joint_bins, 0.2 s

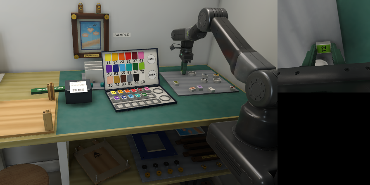R joints -1 79 27 0 74 -79, 807 -57 828, 0 0 -100, 98 -18 0, 33. Torso joints 487. Base. Camera -512 598 1382, 86 -25 -45, -25 -97 5

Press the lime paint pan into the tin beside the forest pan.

128 126 128 128 129 128 53 128 128 128 128
